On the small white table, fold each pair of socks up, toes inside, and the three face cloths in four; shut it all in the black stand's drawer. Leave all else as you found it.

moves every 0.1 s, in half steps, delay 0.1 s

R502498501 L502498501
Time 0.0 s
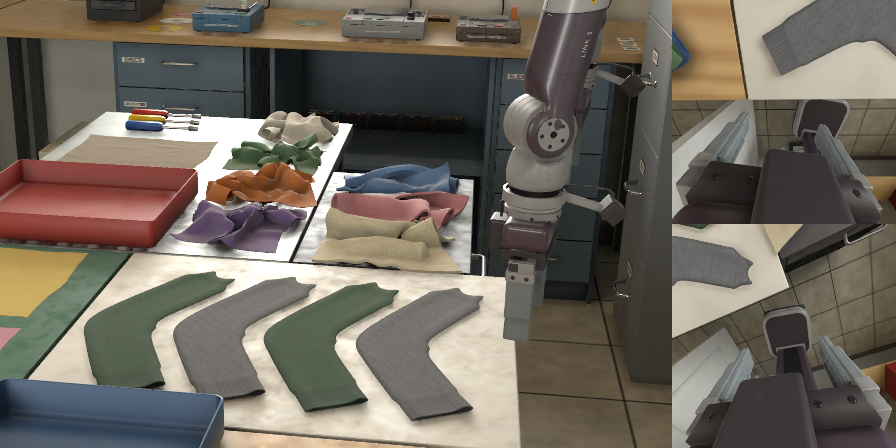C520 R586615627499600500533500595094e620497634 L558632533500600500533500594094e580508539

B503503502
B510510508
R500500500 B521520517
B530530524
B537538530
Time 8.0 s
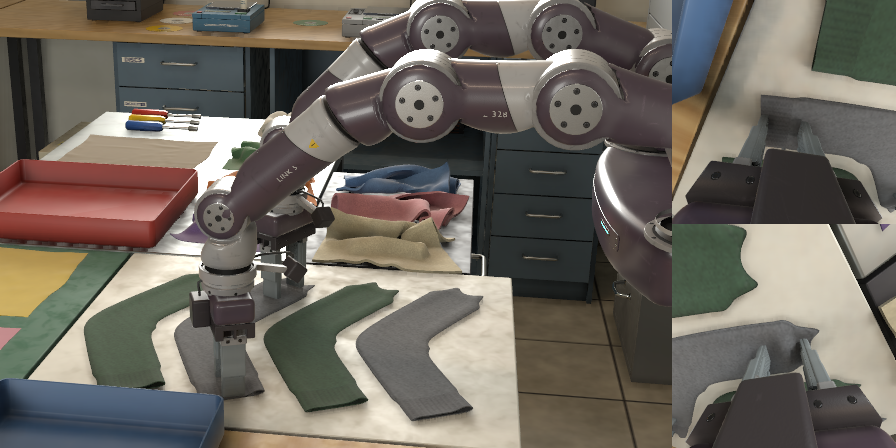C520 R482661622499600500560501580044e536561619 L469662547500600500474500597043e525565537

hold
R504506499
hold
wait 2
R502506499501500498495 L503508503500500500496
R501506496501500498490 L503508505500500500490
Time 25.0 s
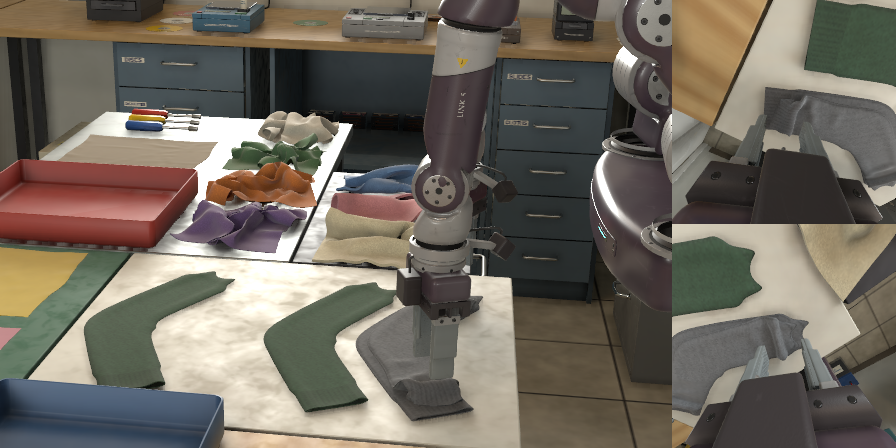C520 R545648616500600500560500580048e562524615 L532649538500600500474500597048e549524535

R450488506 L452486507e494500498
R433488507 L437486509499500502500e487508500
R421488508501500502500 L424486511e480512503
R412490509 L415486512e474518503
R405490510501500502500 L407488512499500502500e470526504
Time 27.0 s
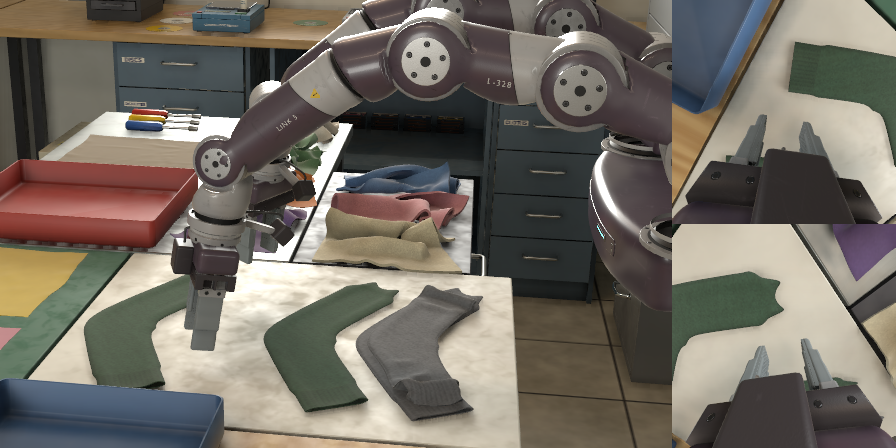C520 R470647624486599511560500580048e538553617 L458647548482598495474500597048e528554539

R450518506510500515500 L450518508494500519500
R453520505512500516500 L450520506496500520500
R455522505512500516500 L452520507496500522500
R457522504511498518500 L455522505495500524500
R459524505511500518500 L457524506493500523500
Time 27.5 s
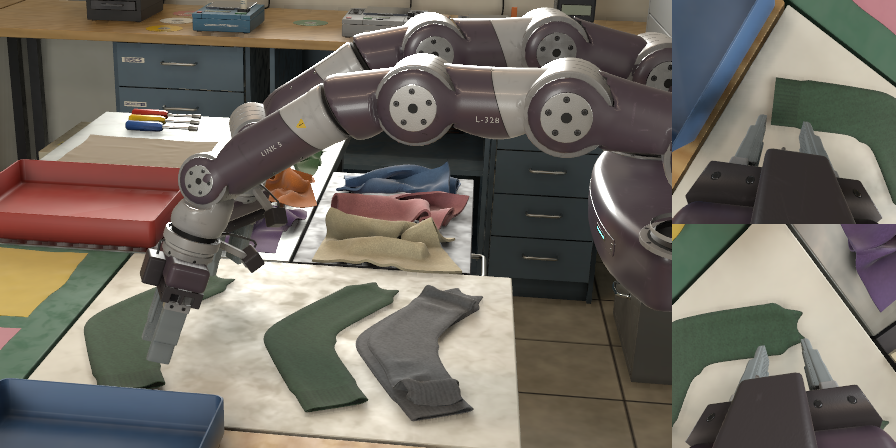C520 R457653626474595520560500580048e535567615 L444653550466594491474500597048e525567541

R466520502512500516500 L463520506494500521500
R483512501 L480510505
R496502499
hold
hold
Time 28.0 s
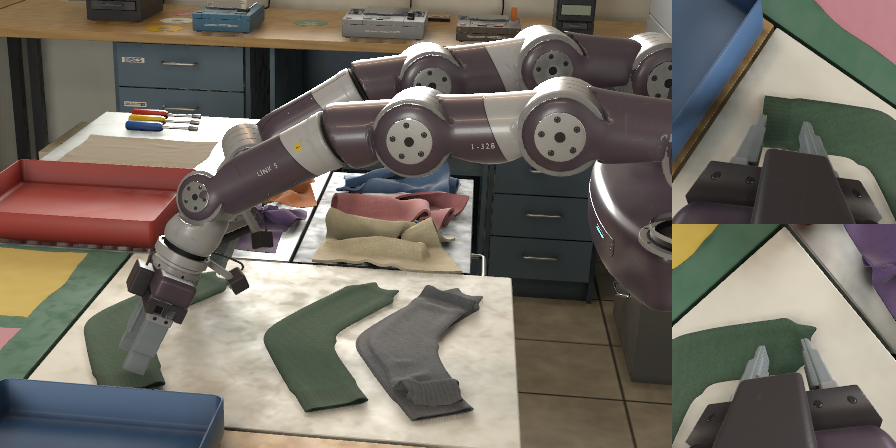C520 R451656626467591525560500580048e534577613 L438656551456589488474500597048e525577542

hold
R504504501 L504508501
R504510501 L504514501
R502512501 L504516501
R502510499 L502512501
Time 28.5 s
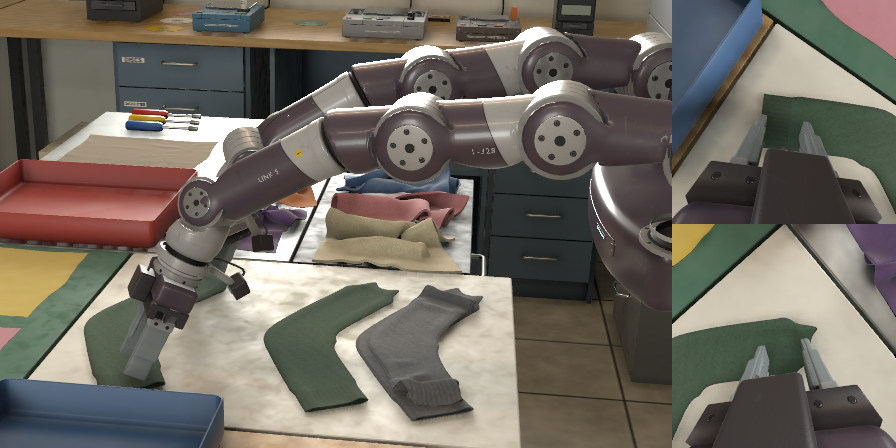C520 R451658626467591525560500580048e534578613 L438658551456589488474500597048e525579543

R504508499 L504510501
R504506499 L502506501
L504504499
R506506502 L504502499
R504506501
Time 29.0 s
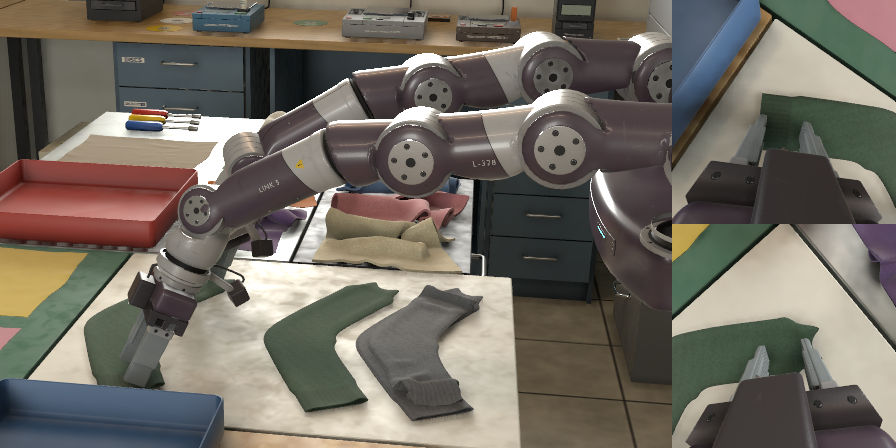C520 R451659626466591525560500580048e534581613 L438661551456589488474500597048e526583543

R506506500500500500500
hold
hold
R504506499501500498495 L504502501500500500494
R503506497501500498490 L503502503500500500490
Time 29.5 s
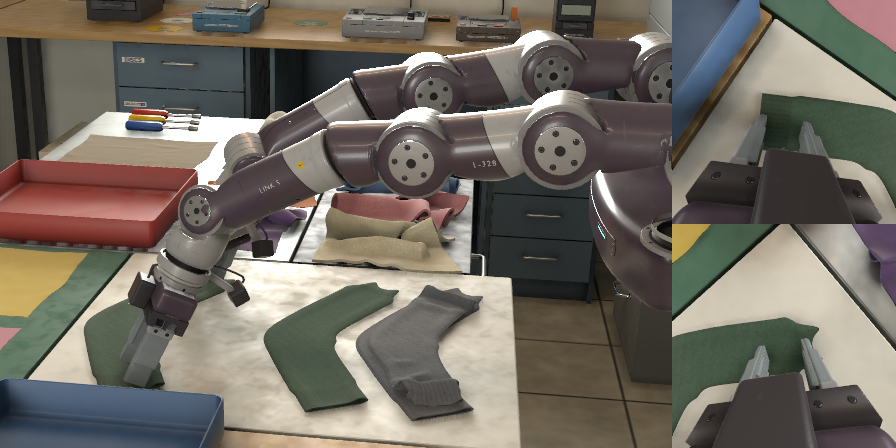C520 R451659626466590525560500580047e534580613 L438661551456589488474500597046e526583543

R501506496 L503502505
R501506496500500500495 L502502507502500501494
R502506494 L502502507
R502506494500500500495 L503502505500500500495
R502506494 L500502506
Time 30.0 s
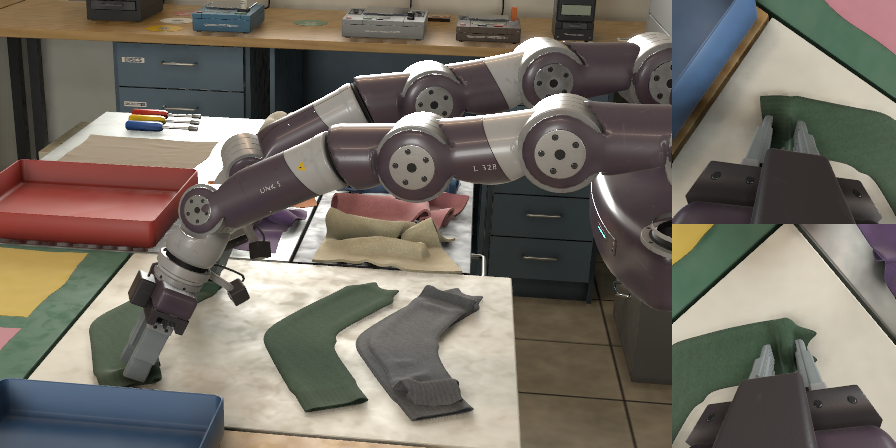C520 R450659625466590525560500580028e535583612 L437661553456589488474500597027e526585543

R501506496501500498495 L502502507500500500495
R501506496 L502502507
R504506495500500500495 L503502505500502500495
R504506495 L505502506
R504506495500500500495e509540498 L505502506502500499495
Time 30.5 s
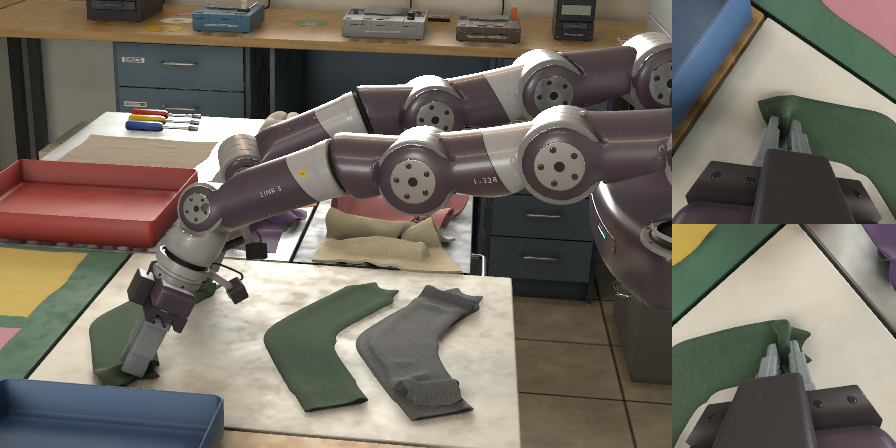C520 R449659624466590526560500580018e535588612 L437661554456589488475500597017e526589544

R504506493e507532498 L504502507
R506504493499498498494e501500498 L505502506500500500494e508532500
R507504496499498498494e500488500 L505502504500500500494e508524500
Re502496501 L506502502500500500495
hold
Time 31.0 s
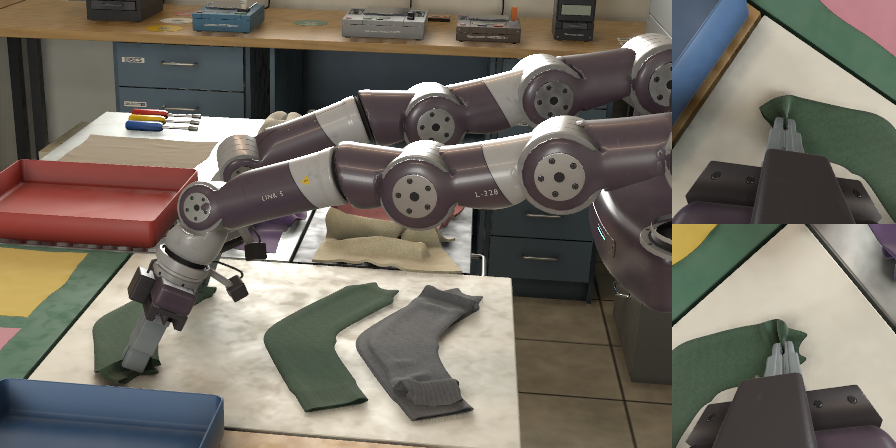C520 R448659623466591525560500580004e535591611 L437661555456589488474500597003e527593544

hold
hold
R506490500e496468499 L504486499e493448502
R508474500 L507470498e485416502
R506462500500500500495 L509460498
R509458498 L509456498
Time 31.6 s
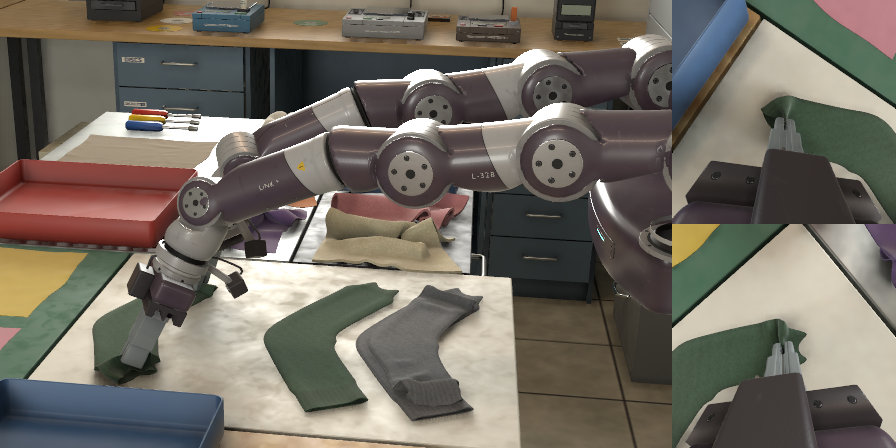C520 R448658623466591525560500580004e534584611 L437658555456589488475500597003e526584545

R509460498 L509458498
R508460500 L507458498
R506462500 L507462498
R508464500 L509464498
R513464500 L513464500
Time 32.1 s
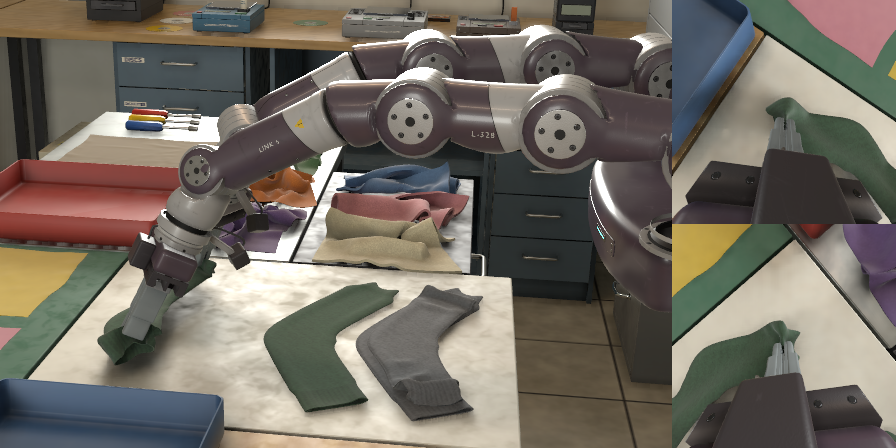C520 R449648623466591525560500580003e534571611 L438648555456589489475500597003e526571545

R517460499 L517460499501500498500
R526458497499500498500 L526458495
R535458496 L535458494501500496500
R541460495497500495500 L542462493502500494500
R545466497497500495500 L543466494
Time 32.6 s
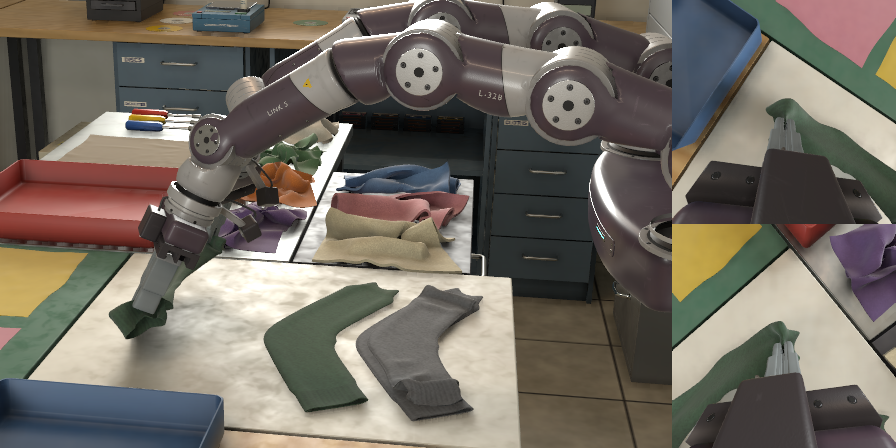C520 R454638622466591524560501580003e536556611 L442638555457589489475499597003e528556544

R547474497497500495500 L545474495500498494500
R547482495497500495500 L546484493500500494500
R547492495497502495500 L546492493502500494500
R550496494497502495500 L550498494502500494500
R554500495497500495500 L554498493500500494500
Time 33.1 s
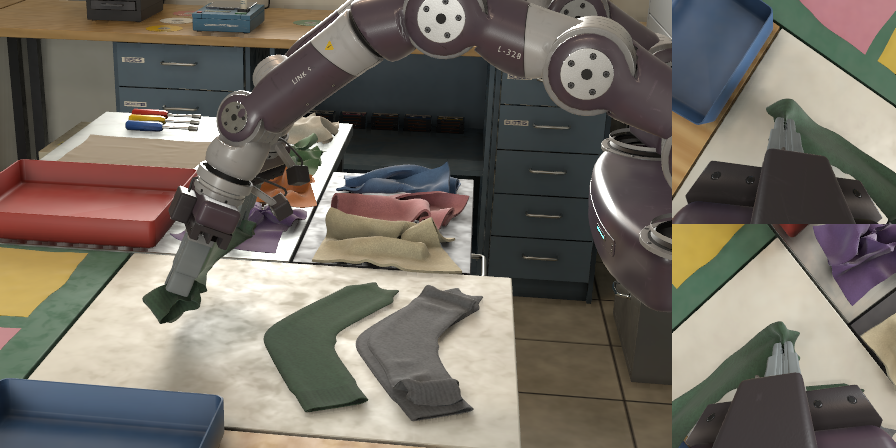C520 R465632621470593522560501580003e542542611 L454633553461591490475499597003e533542543

R556500494497500495500 L559500492500500494500
R560500493497500495500 L560500493502498492500
R564500494497500495500 L561502491502498492500
R564500494497500495500 L563502491502500492500
R562502493 L563502491502500494500
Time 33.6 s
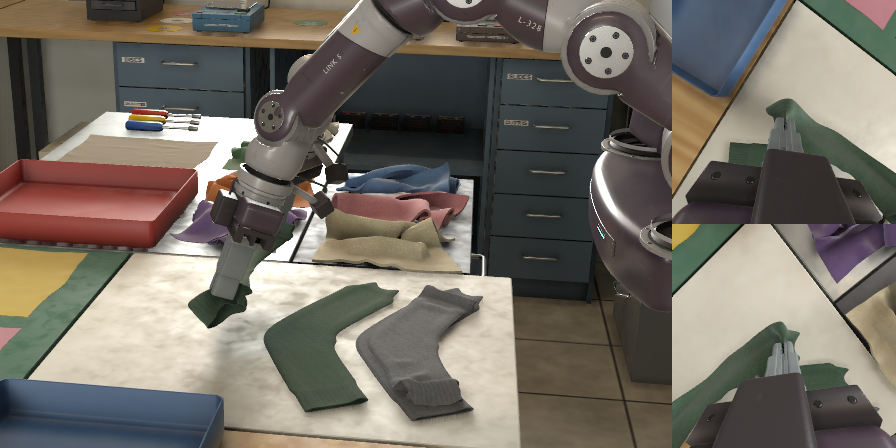C520 R480633619473594520560500580003e548533611 L468633551466593491474500597003e539533542

R560504493497500495500 L563504491500500494500
R560504493 L559504492500500494500
R554502493497500497500 L552504494502500494500
R550504494497500497500 L550506494502500494500
R545512497499500496500 L545514495
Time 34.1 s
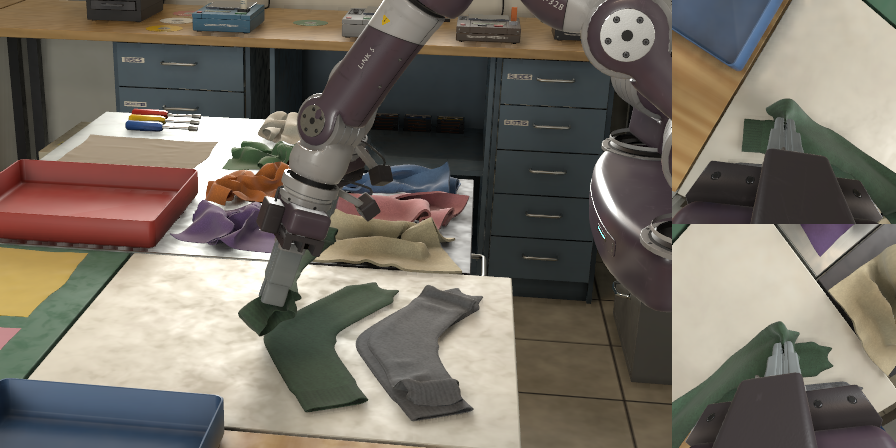C520 R495634617475595518560501580003e554526610 L483634549470595493475500597003e544526541

R538520497499500496500 L539522495501500496500
R535530496 L535530496
R533536495 L530534496501500498500
R532538497499500498500 L532540497499500496500
R530540498e486518498 L531540494
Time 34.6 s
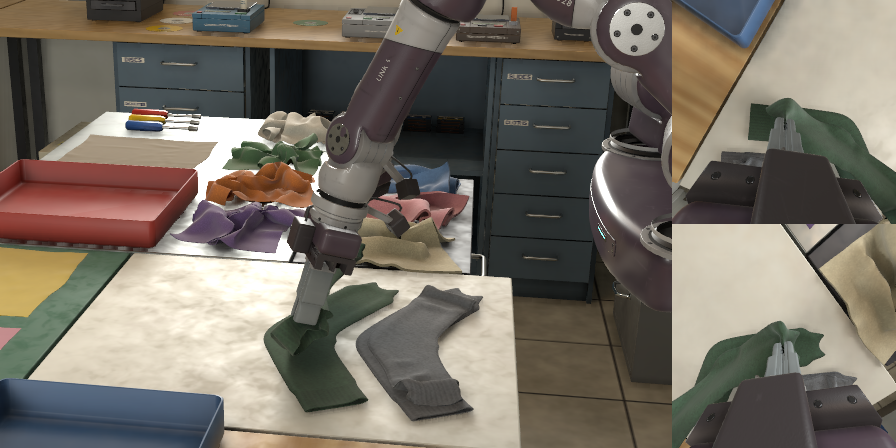C520 R505640616478596517560500580003e555527610 L493641548473596493475499597003e545527541

R526540497 L526540495501500498500
R524540497498500499500 L522540496
R517534499 L517534499
R513532500 L513530500
R511528499 L509528498
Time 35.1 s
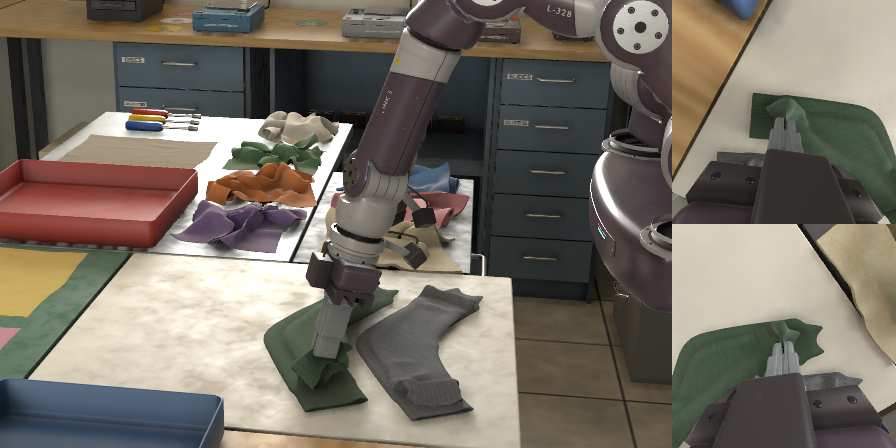C520 R511651615479597515560500580003e553533609 L499652548475597494475500597003e544534542

R509526498 L507526498
R506522500 L507524498
R504520499 L506520500
L504510501
hold
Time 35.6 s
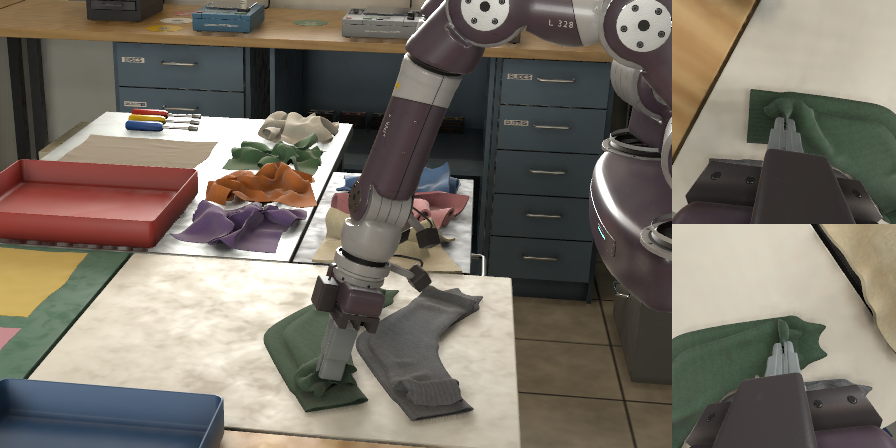C520 R512658615479597515560500580003e552539609 L501659547475597494475500597003e544540542

hold
R502500501
R500496500 L500496500
R494476498 L495476503
R488456497 L490454505500498500500
R486448498501500498500 L486446506
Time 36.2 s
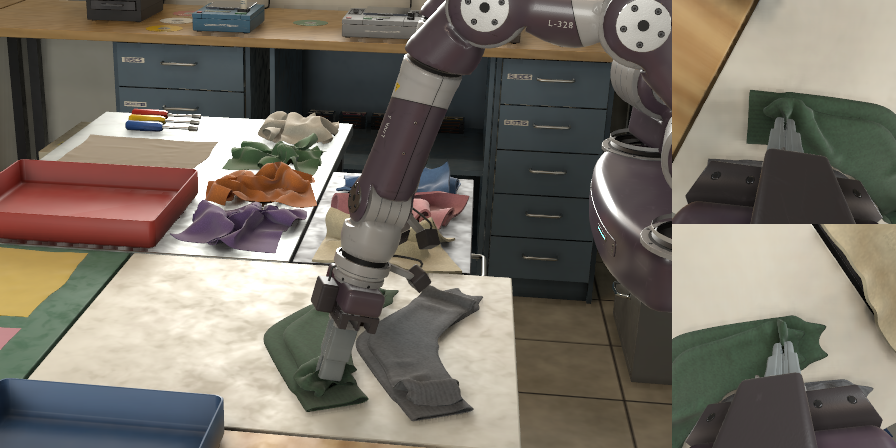C520 R512657615479597515560501580003e553538609 L500657548475596494475500597003e544539542

R484450499 L484450506
R482454499 L482454505501500498500
R478458498 L479454506
R471458500 L475456507
R466458501 L466458509
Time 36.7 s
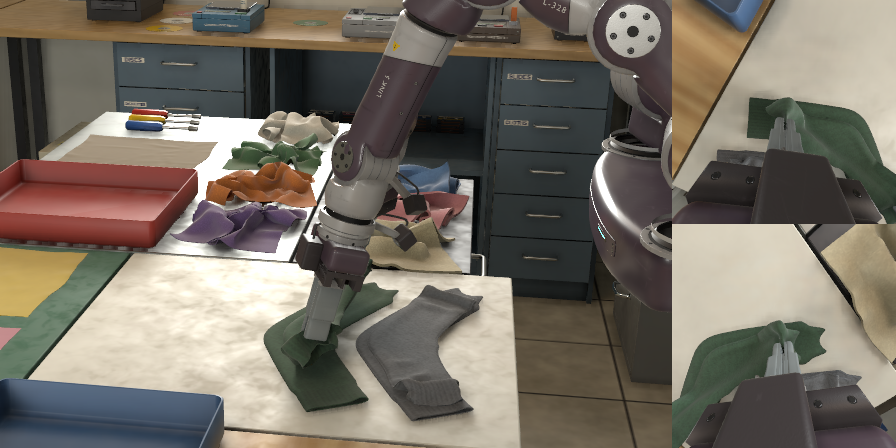C520 R506644615480597515560500580003e553529609 L495645549475597494474500597003e544529542

R462460501 L462460510
R460462501 L462462510
R466470501 L469470507
R477480501 L478478504
R491492502 L491492502
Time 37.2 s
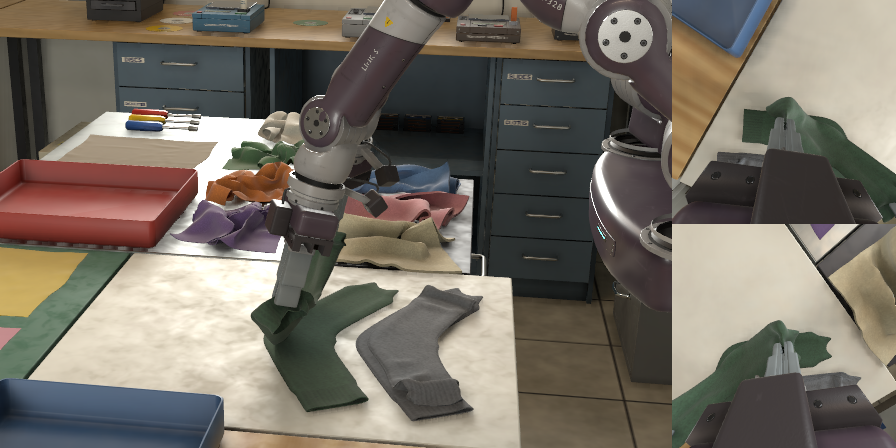C520 R497635615480597515560500580003e553526610 L486635551476597494474500597003e544527541

R502504499 L504506499
R511514499 L511516499
R515520498 L515520498
R521524498 L520522497
R526526497 L524524497
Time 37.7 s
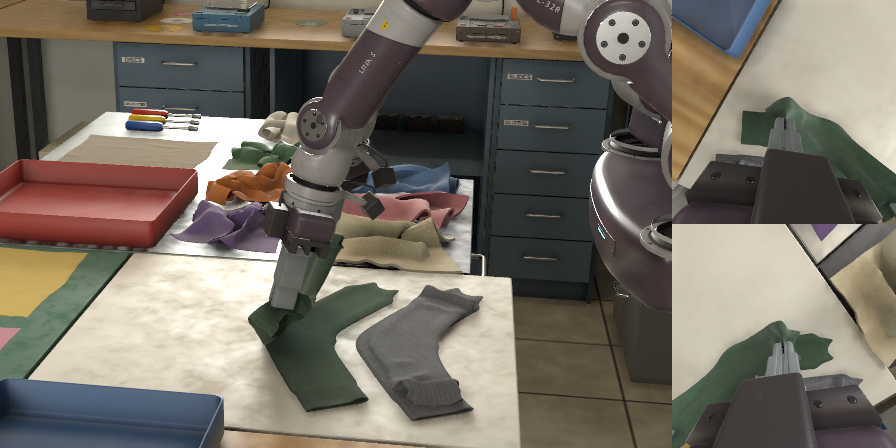C520 R497636615480597515560500580003e552527610 L486637551475597494474500597003e543528542

R530526496 L530526496
R532528497 L533530495
R530532496 L530532496
R528536496 L526534497
R524536497 L524536497
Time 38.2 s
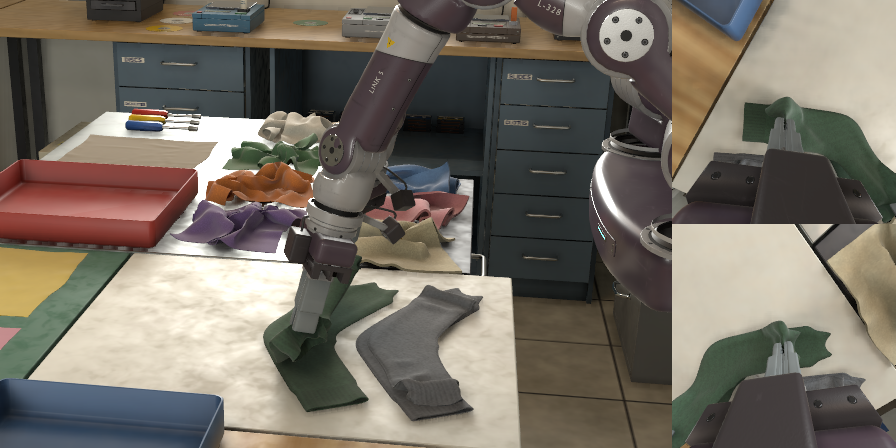C520 R504644614480597515560500580003e552530608 L493645551475597494474500597003e543530543

R521534498 L522536496
R517532499 L517532499
R513528500 L513528500
R509526498 L509526498
R509524498 L506524500
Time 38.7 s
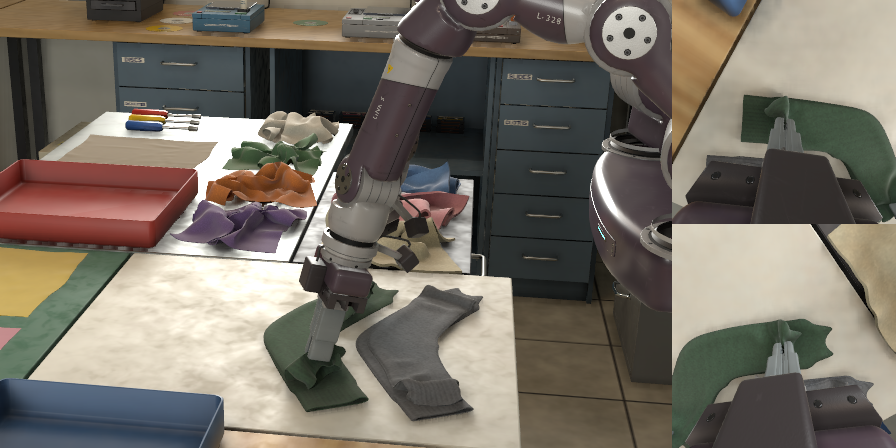C520 R508654613480597515560500580003e551536608 L497654550475597494474500597003e542536544

R508522500 L506522500
R504516501 L506518500
R504510501 L504510499
hold
hold
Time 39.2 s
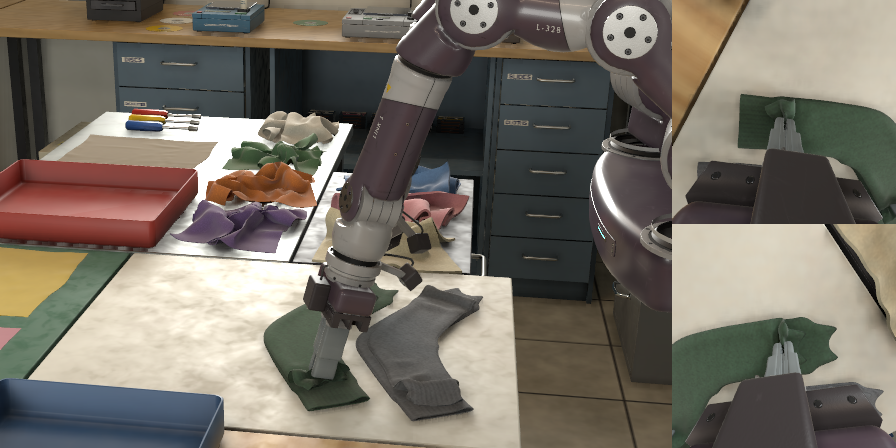C520 R509659613480597515560500580003e550540607 L498660550475597494474500597003e541541544

hold
R502502501495500490500 L502502499501500490500
R502506501489500482500 L502508499504500480500
R502512501485500479500 L501514498505500474500
R502512501485500481500 L502512501507500475500
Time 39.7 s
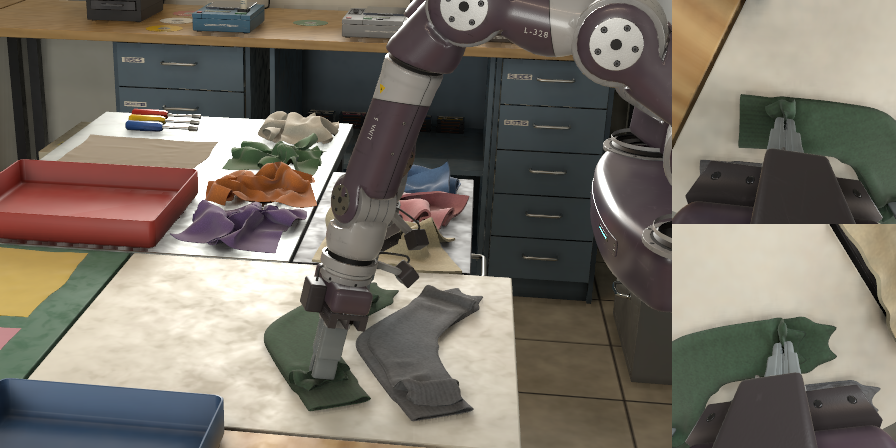C520 R509659613486598512560499580003e546540609 L498660550482598495474500597003e537540544

R506508502489500488500 L507510498507500483500
R509508505495500494511 L507510492504500493511
R512508510499500498500 L508508488
R510506509500500500512 L506508487499500498515
R509504511500500500500 L506502487
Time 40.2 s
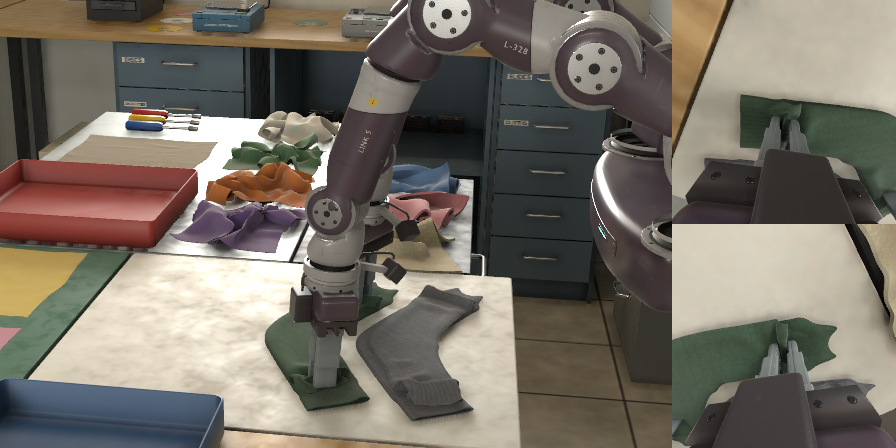C520 R510661614495600504560500580014e543540613 L498661549493600499474499597014e533542541

R509504511501500498511 L506502487500500500510
R511504512 L506504485
R512504510500500500510 L506504487498500499510
R512504510 L506502487498500499500
R510504509500500500510 L506502487498500499510
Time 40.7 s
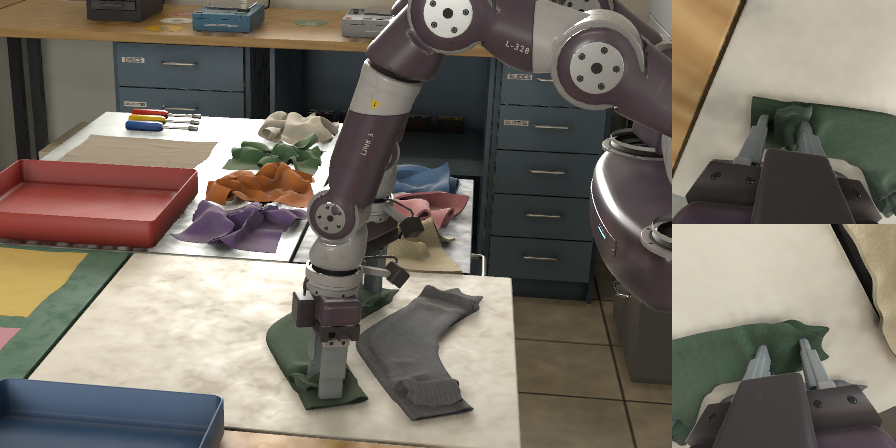C520 R512661617494600504560500580044e543540615 L499661546493600499474499597044e533541539

R508502507
hold
R504502501502500499500
hold
hold
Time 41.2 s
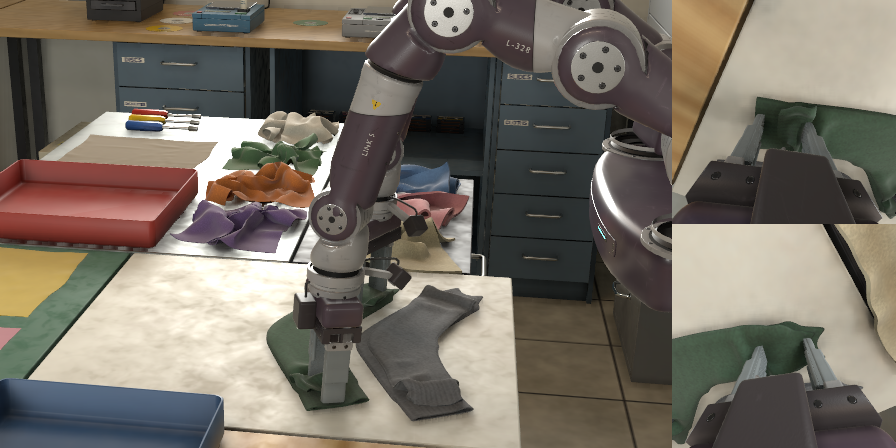C520 R513661618494600504560500580054e543539615 L500661544494600499474500597054e533541538

hold
L502496499
L503490497
L502492494
L503494490
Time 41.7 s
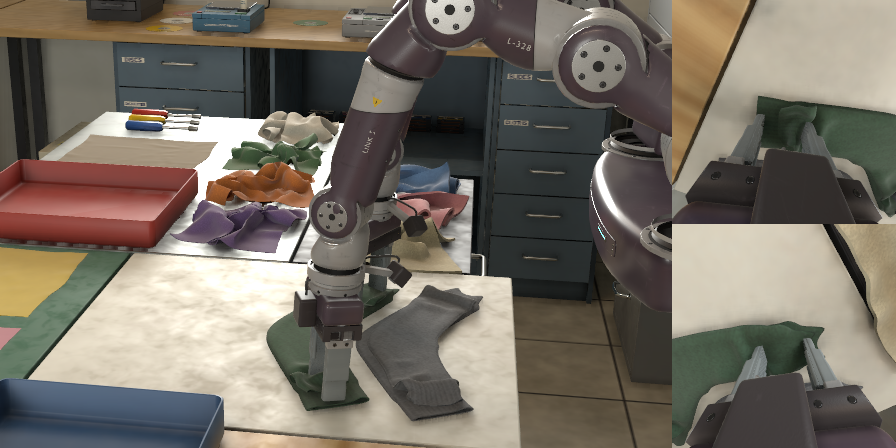C520 R513661618494600504560500580054e543539615 L500660544494600498474500597054e533540538

L505496483
L507498475
L508500471
L510500467
L512498466
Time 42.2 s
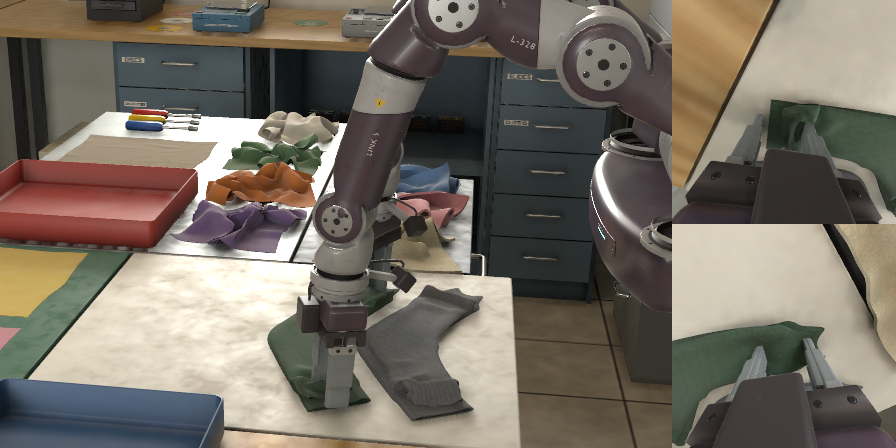C520 R513661618494600504560500580054e543539615 L501660538494600498474500597054e533539535

L512498466
L510498467
L509496469
L509486476501502498500
L508474479
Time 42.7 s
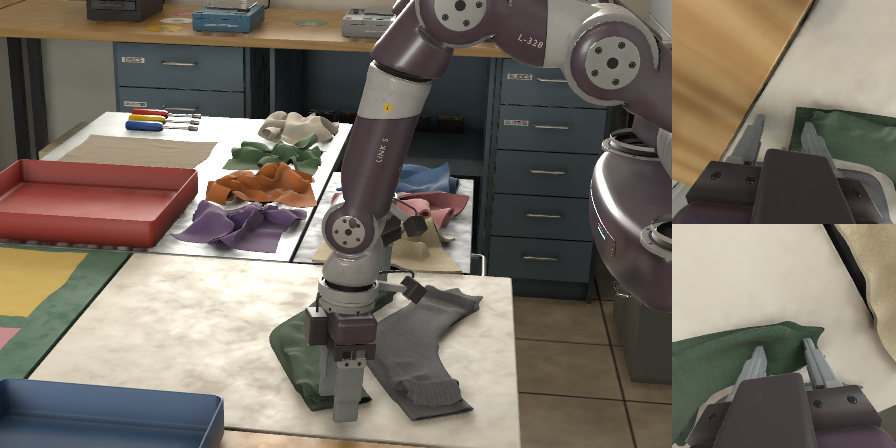C520 R513661618494600504560500580054e543539615 L504660530494600498474500597054e533538529

L508462481501504496500
L508456481502506494503
L507456477501506496500
L511460470499504496500
L513462464499504496500
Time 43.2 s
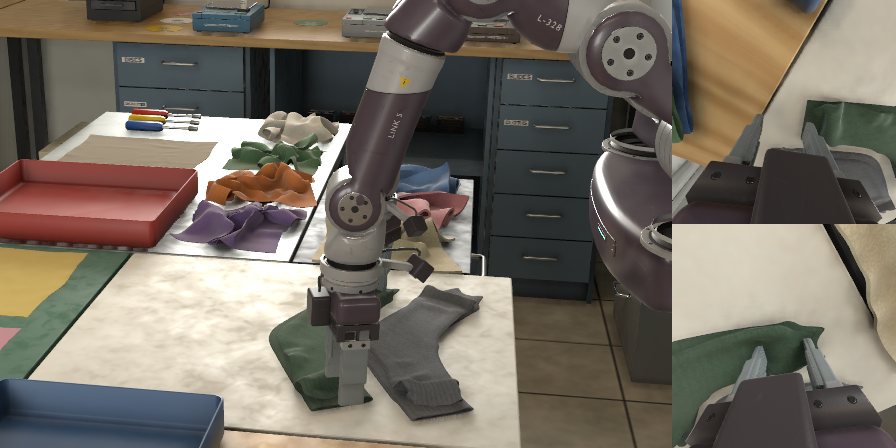C520 R513661618494600504560500580054e543539615 L505650524497600500478499598057e537530524

L512462460499504498505
L515464455501504498500
L517464449501504498500
L516464444501504498500
L519464441499504498505
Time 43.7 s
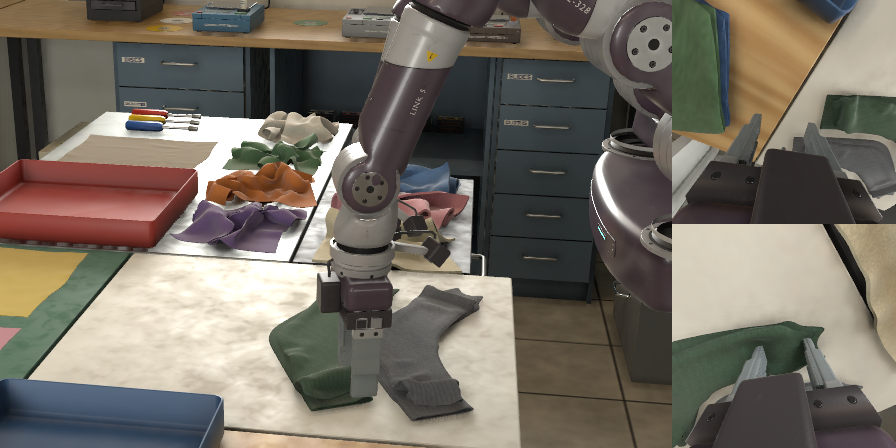C520 R513661618494600504560500580054e543539615 L509640512499600501482499598062e543523517

L521464435
L523464430499504498503
L522466425
L521470427498504499500
L516480453498502499500
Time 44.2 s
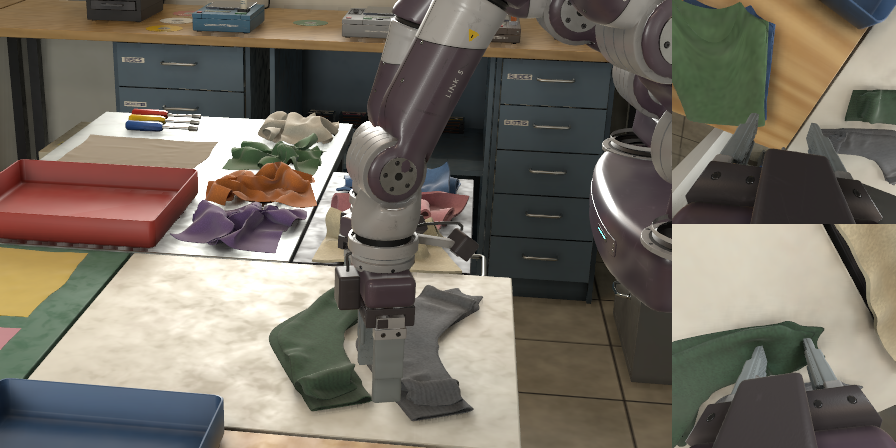C520 R513661618494600504560500580054e543539615 L514631494500600501485499599070e551517507

L508490481
R501504502
hold
L501500502
hold
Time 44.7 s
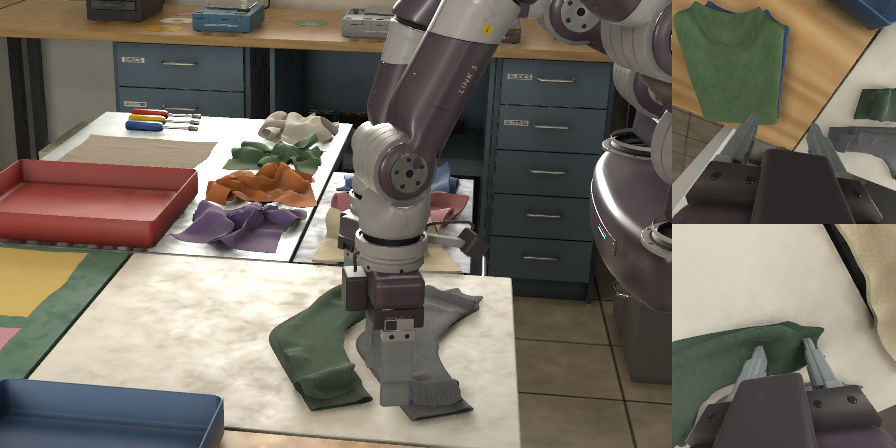C520 R513661618495600504560500580054e543539615 L515630490500600500486500599070e553516504

hold
L501500504
hold
L501498502
hold
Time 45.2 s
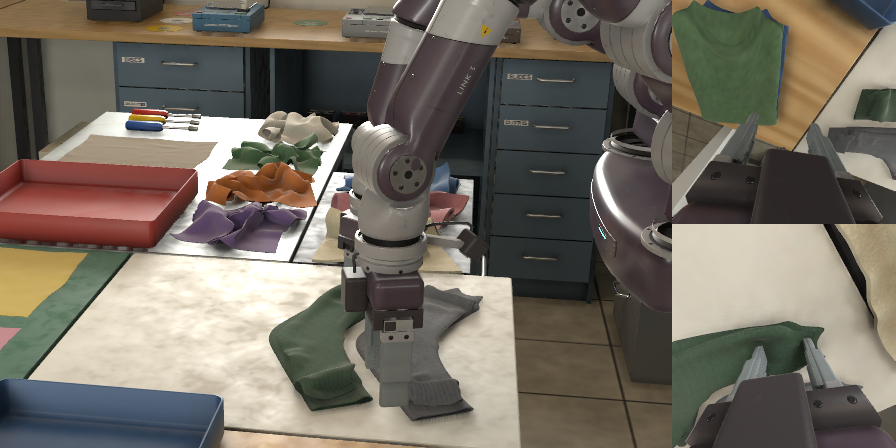C520 R513661618495600504560500580054e543540615 L515630490500600500486500599070e553516504

hold
R503492503
R503482503500500500507
R504484501496500499500
R508494502492500500513
R511500505487500500500
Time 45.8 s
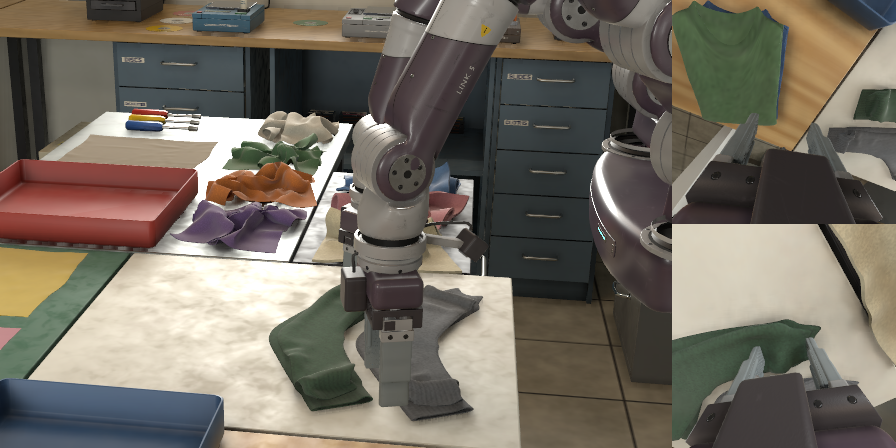C520 R513658618495600502560501580069e544537616 L515630490501600500486500599070e553516504

R511504505485500502507
R509504505487500502500
R509504505491500502500
R505504504
R504506501498498499500
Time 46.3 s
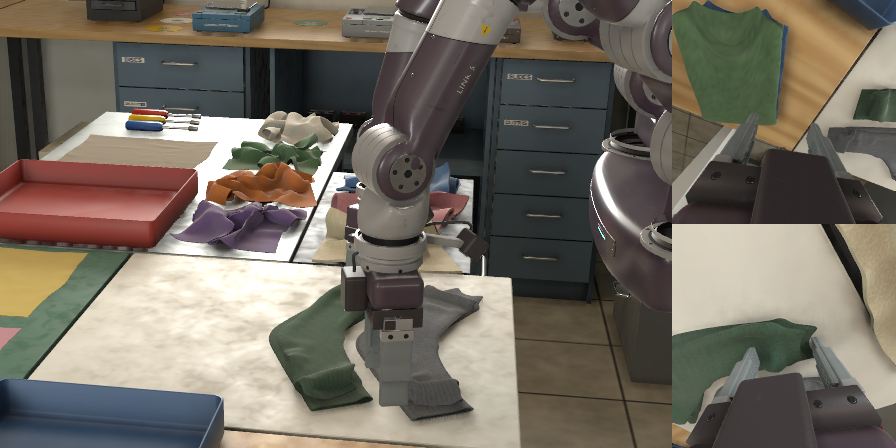C520 R516660619494600493560510579076e545538621 L515630490500600500486500599070e553516504

R502508501
R502508501
R502510501
R502514501
hold
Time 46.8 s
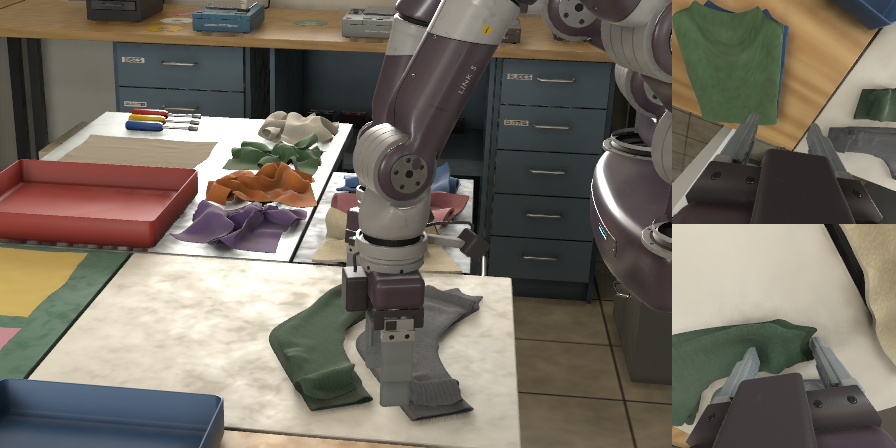C520 R516661619494600493560509580076e544539621 L515630490500600500486500599070e553516504

hold
hold
hold
R499508498
R497506495496500501493
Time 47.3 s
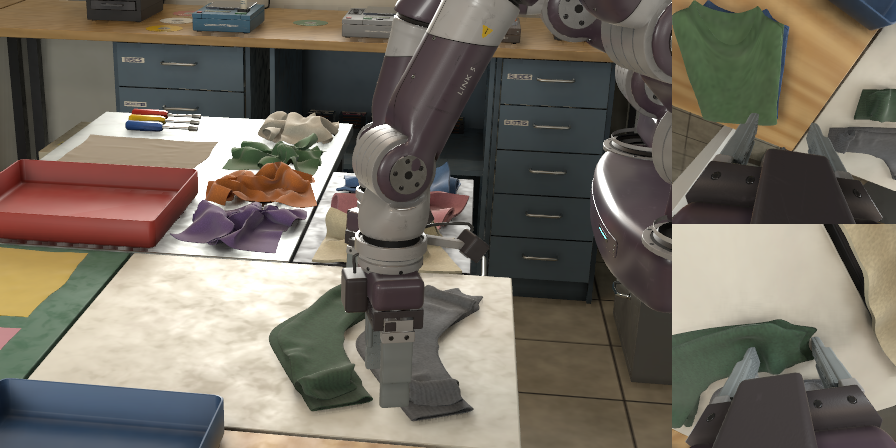C520 R516661619495600494560508580076e544539621 L515630490500600500486500599070e553516504

R496506493
R493504490497500503492
R493506490
R493506490498500501490
R493506490498500501490
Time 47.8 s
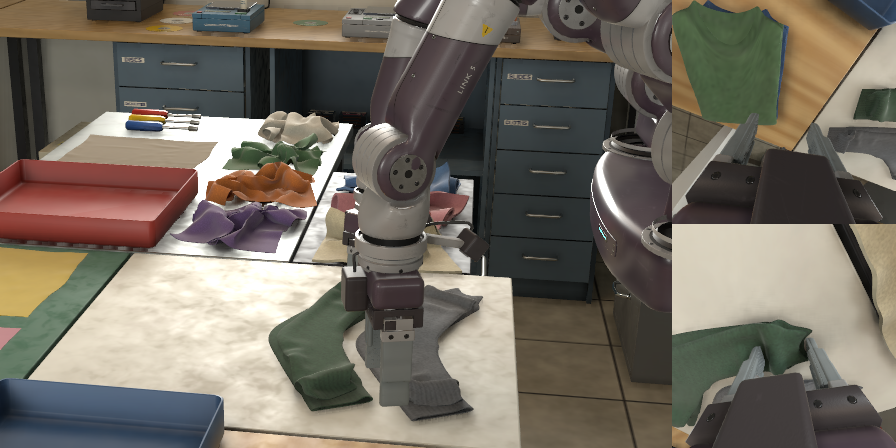C520 R515661618494600493560509580051e544539620 L515630490500600500486500599070e553516504

R494506492498500501493
R494506492
R494506492498500501492
R495506490
R495506490498500499492
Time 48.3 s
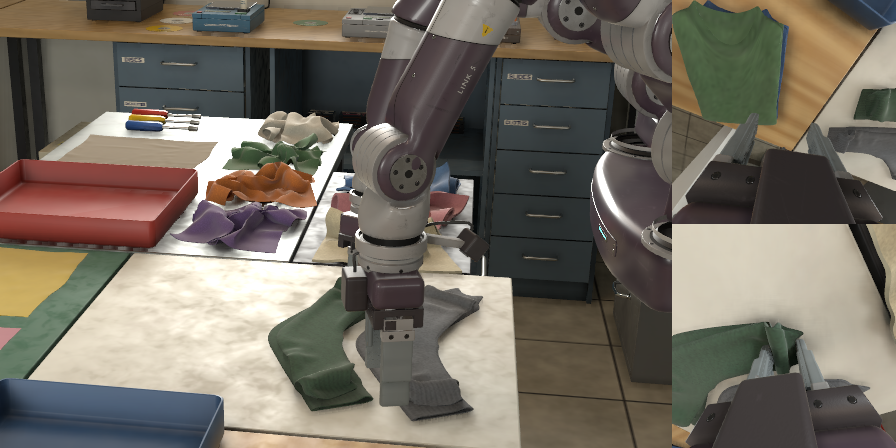C520 R513661616494600492560510580036e543540619 L515630490500600500486500599070e553516504

R494506492
R496504493500500500492
R496504493499500502500
R496504493499500502492
R496504493
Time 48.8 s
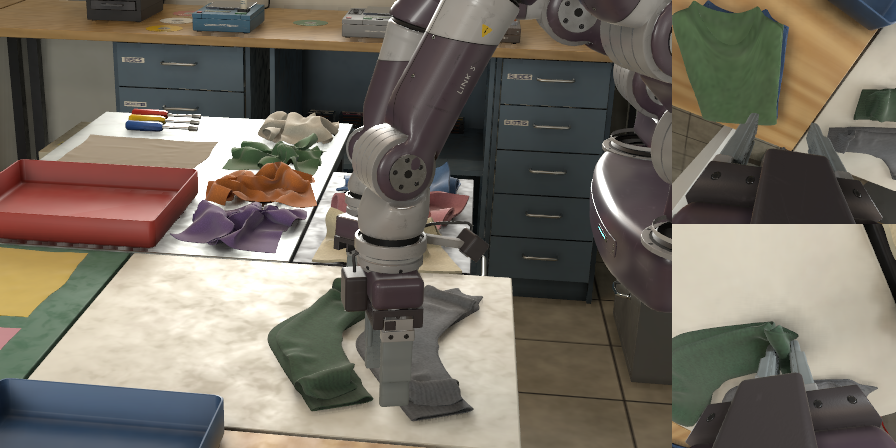C520 R511661614494599492560510580012e543541617 L515630490500600500486500599070e553516504

R498504493
R499504496500500500494
R501504498500500500494
hold
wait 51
R499490498503500497500
